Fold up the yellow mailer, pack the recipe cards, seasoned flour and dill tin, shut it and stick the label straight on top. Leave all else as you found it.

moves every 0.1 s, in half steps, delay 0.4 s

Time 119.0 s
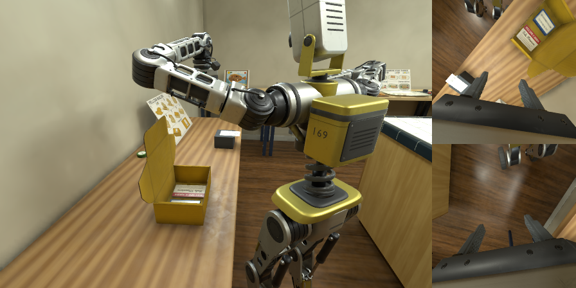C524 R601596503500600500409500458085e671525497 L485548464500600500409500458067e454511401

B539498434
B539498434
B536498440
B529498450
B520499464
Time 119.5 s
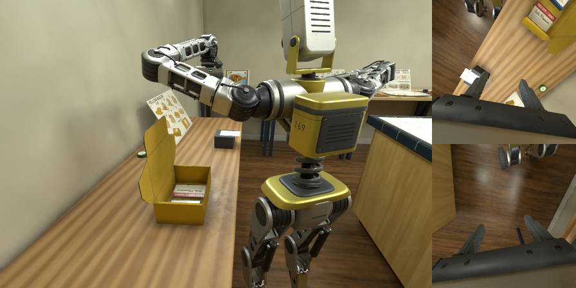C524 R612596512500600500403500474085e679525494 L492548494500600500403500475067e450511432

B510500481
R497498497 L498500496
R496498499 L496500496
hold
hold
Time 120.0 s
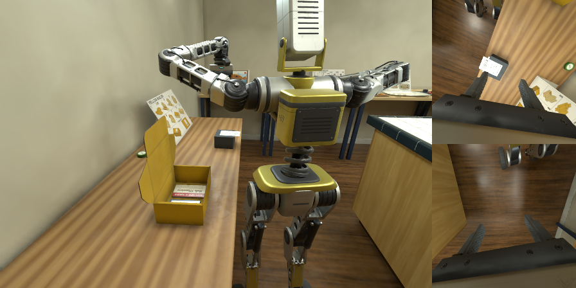C524 R626596519500600500400500493085e689525488 L505548524500600500400500493067e453511474

hold
hold
L493504499500498500517
L462522495500490500500
L427544490500480500500
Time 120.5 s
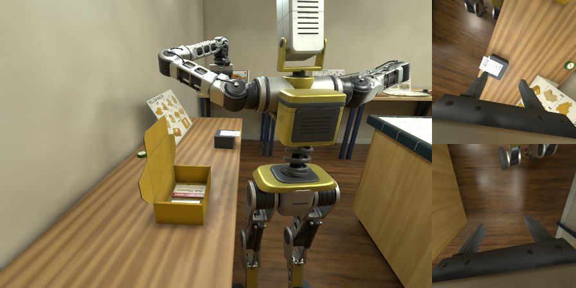C524 R626596519500600500400500493085e689525488 L504549523500600500400500493067e453511475

L412554487500476500500
L410554486500474500500
L412552487500474500500
L410552488499476501500
L409554487499476501500
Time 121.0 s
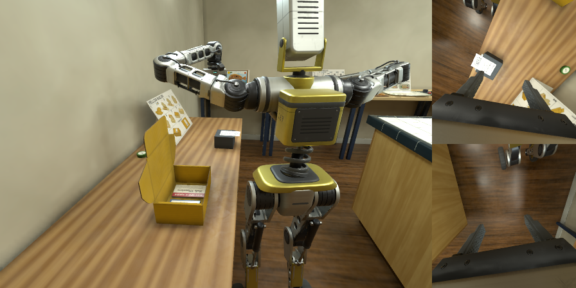C524 R626596519500600500400500493085e689525488 L491556522500600500402501481084e447519468

L409554487500474500500
L410552488501474501500
L410552488501474501500
L412554487499476501500
L412554487499476501500
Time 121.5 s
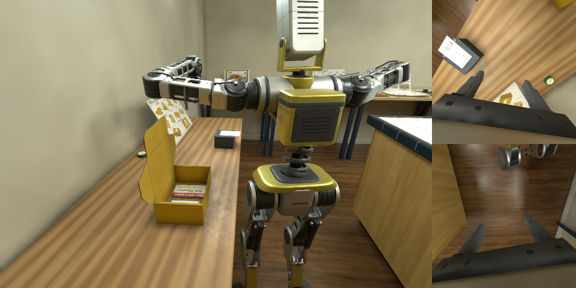C524 R626596519500600500400500493085e689525488 L467571518501600500409501459084e441531453

L412552487500474500500
L410552488501474501500
L410552488501476501500
L410552488500476500500
L410552488500474500500
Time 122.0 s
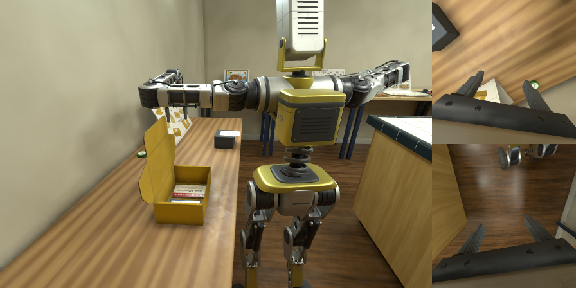C524 R626596519500600500400500493085e689525488 L445584516500600500420500440084e440537445

L412552490500474503500
L413552488500476503500
L412552490501476501500
L410552491501474501500
L416550491500476500500e504498561
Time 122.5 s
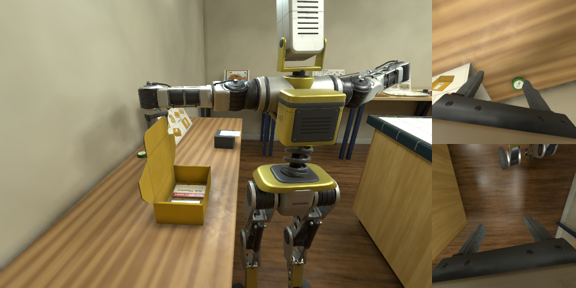C524 R626596519500600500400500493085e689525488 L420598512501600500437500423084e440538443

L450530495500486500500e503500544
L483508501e501500514
L500500503501500501500e500500500
Le499498499
hold
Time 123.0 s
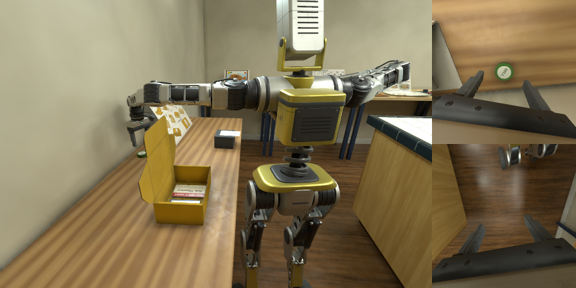C524 R626596519500600500400500493085e689524488 L397612509501600499455500411084e441538454

hold
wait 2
L499526501
L499554501
L500568503
L500562503
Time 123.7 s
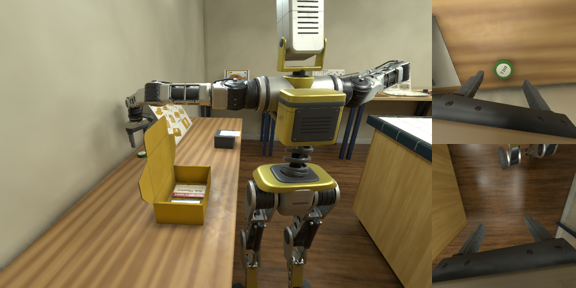C524 R626596519500600500400500493085e689524489 L397612509500600500456500410084e441538456

L499546501
L499528501
L500512500
hold
hold
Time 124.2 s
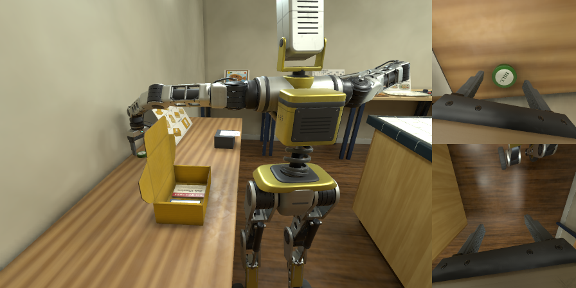C524 R626596519500600500400500493085e689524489 L397625510500600500456500410084e442542462

hold
hold
L500500500500500500460
L500500500500500500460
L500500500500500500460
L500500500500500500460
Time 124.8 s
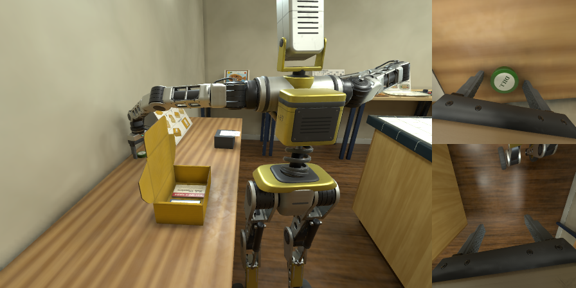C524 R626596519500600500400500493085e689524489 L397629510500600500456500410084e443544463

L500500500500500500490
L500500500500500500490
L500500500500500500490
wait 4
L500480500
L503458500500502500500
L520436502500510500500
L538426505500518500500
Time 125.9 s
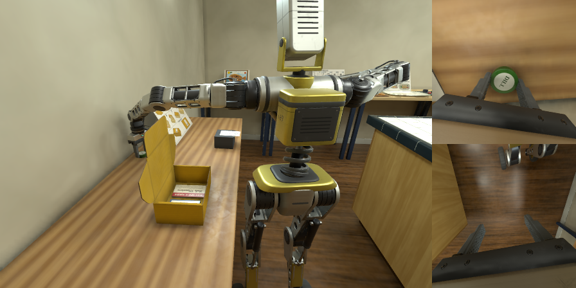C524 R626596519500600500400500493085e689524489 L397629510500600500456500410054e443544463

L560428509500522500500
L578440509499522499500
L585446510499522499500
L587446512499524499500
L587446512499524499500
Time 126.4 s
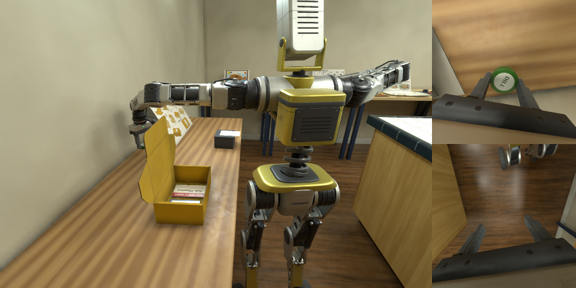C524 R626596519500600500400500493085e689524489 L404613511499600501446500416053e441538451

L587446512499522499500
L588446513500522497500
L587446512500524497500
L588446510499524499500
L588446513499524499500
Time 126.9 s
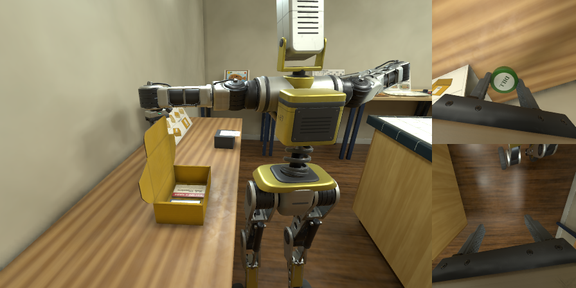C524 R626596519500600500400500493085e689524489 L425599513499600500430499428054e440538443

L588446513499522499500
L587446512499522499500
L587446512500524497500
L586446513500524497500
L586446513500522500500e509468549
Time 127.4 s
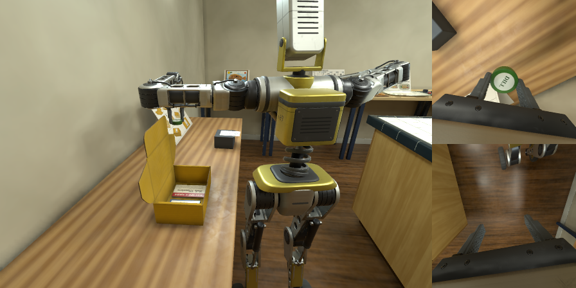C524 R626596519500600500400500493085e689524489 L449584517499600500417500445054e440537444

L587446512500522500500
L587444512500524500500
L587446512499524499500
L586446513499522499500
L584446512499522499500e529452557
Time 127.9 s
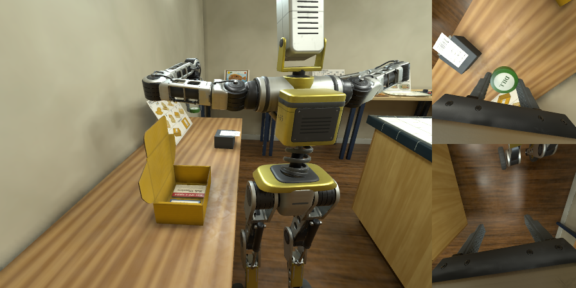C524 R626596519500600500400500493085e689525489 L475568520499600501406500466054e442529458

L585446510501524499500
L580448511501522499500
L550468508
L519490503500504500500
hold
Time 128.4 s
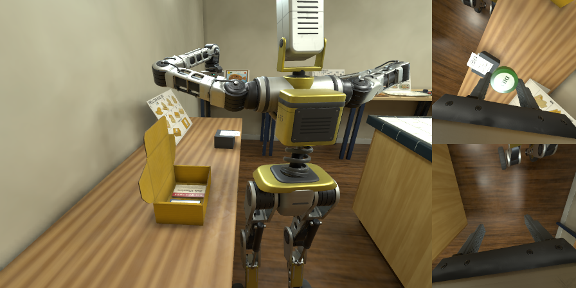C524 R626596519500600500400500493085e689525489 L498553523500600500401500487054e449518473

hold
hold
hold
B499500502
B499500507
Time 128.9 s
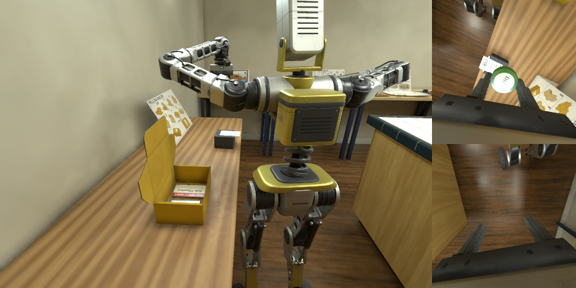C524 R626596519500600500400500493085e689525489 L505549524500600500400500493054e453514478

B498500514
B497500521
L499500499 B495500529
B494500536
B493500543
R499500501 B492499549
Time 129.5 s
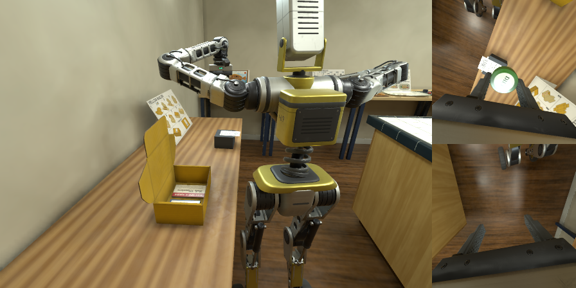C524 R624596520500600500400500491085e688525490 L503549522500600500400500491054e452514475

L499500499 B491499555
B491499560
R499500499 B490500565
B489500570
B488499574
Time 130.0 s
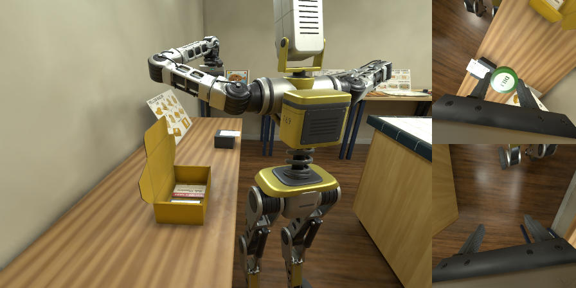C524 R612596523500600500403500477085e679525503 L491549508500600500403500477054e448515454

B488499577
B488499579
B487499582
L499500499 B487499583
B487499584
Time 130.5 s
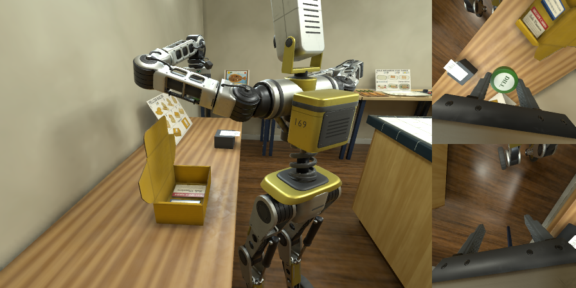C524 R589596525500600500412500453085e660524523 L477549479500600500412500453054e448515417

B487499584
B487499583
B487499582
B487499580
B488499577
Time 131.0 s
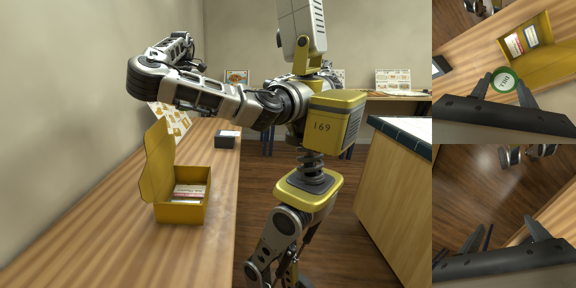C524 R563596520500600500430500428085e630524539 L469549442500600500430500428054e461515373

B489499574
B489499571
B489500566
B490500561
B492500555
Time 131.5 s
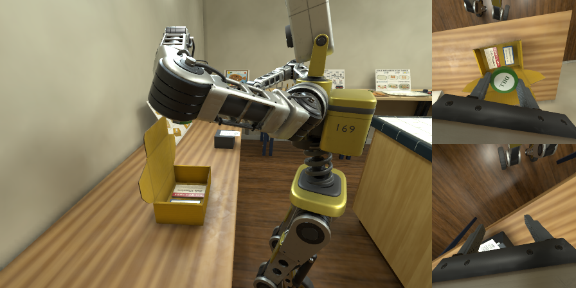C524 R537596505500600500458500409085e591524546 L475549400500600500458500409054e493515330

L499500501 B493499549
B493499543
L500500503 B494500537
B495500530
R500500500 L499500501 B497500522
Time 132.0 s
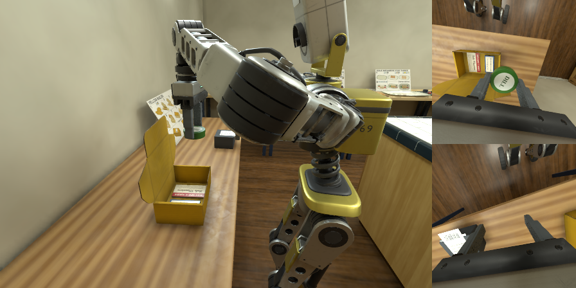C524 R523596490500600500480500402085e567524542 L486549374500600500480500402054e519515310

R500500503 B498500515
B499500508
hold
L499500501
L499500501
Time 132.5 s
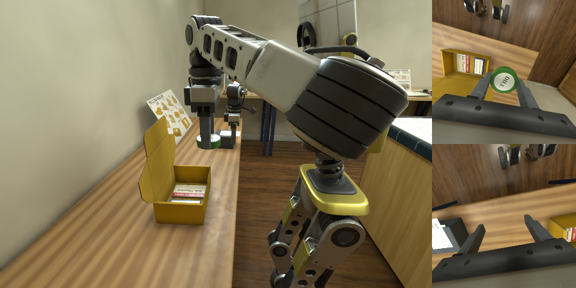C524 R517596481500600500492500400085e557525539 L494549362500600500491500400054e532515304

hold
hold
L489526530
L479552562
L474562576
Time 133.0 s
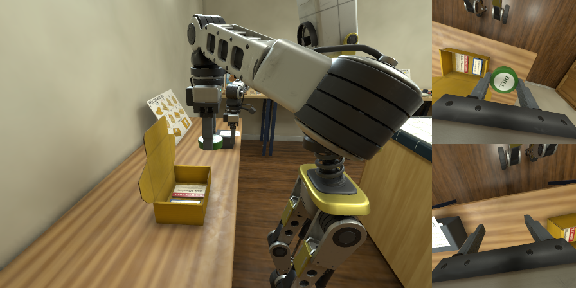C524 R517596481500600500492500400085e557525539 L495549362500600500492500400054e532514304

L472560575
L475560572
L476562573e454506553
L475562575
L474560573
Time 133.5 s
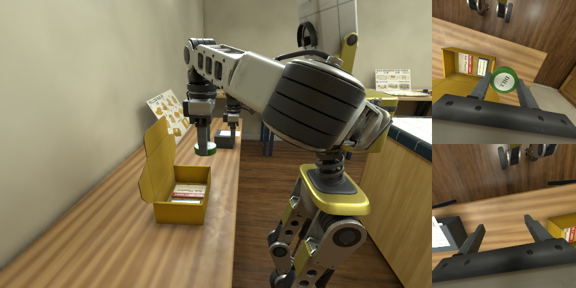C524 R517596481500600500492500400085e557525539 L490559374500600499492499400054e525515310

L474560573
L474560573
L474560573
L474560573
L474562573
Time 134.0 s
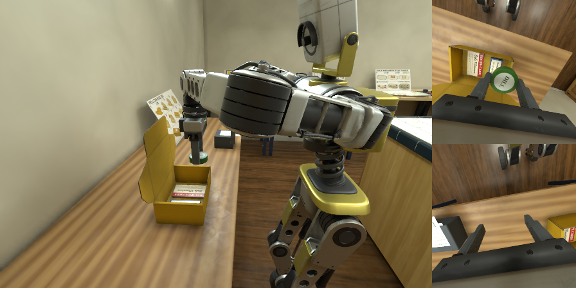C524 R517596481500600500492500400085e556524539 L484576394500600499492499400054e512518325

L474562573
L474560573
L476556568
L485534543501500501500
hold
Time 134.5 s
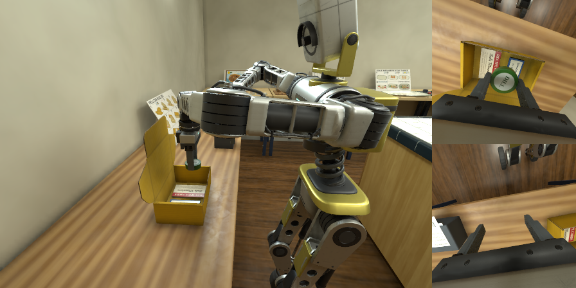C524 R517596481500600500493500400085e556524539 L477592414500600499492499400054e503526345

L499500499
hold
hold
hold
L500528500e499510507
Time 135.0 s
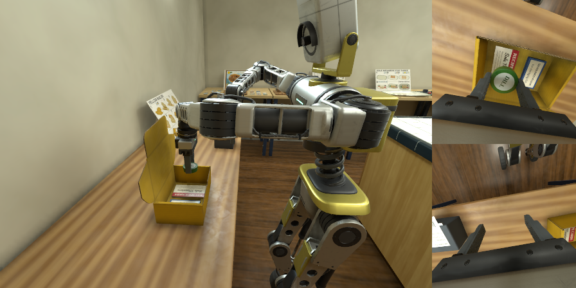C524 R517596481500600500493500400085e556524539 L473602426500600500492500400054e500534360

L497556500e499522510
L499568501
L499566501
L500566500
L500564500
L500548500
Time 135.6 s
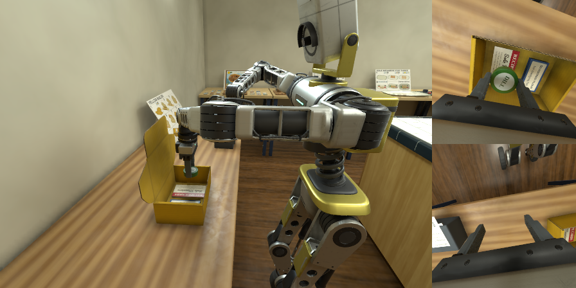C524 R517596481500600500492500400085e557525539 L473610425500600500492500400054e500538361

L500528500500500500511
L500510500
L500504500
hold
hold
